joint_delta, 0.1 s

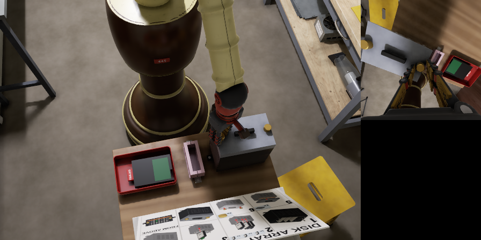R joints -16 22 38 88 0 32 167, 565 156 218, 0 0 -100, 49 -87 0, 33. Torso joints 363. Base. Camera 978 -26 1260, -42 5 -90, 15 99 -2

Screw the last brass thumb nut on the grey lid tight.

R499500500500499500457500 B500500500
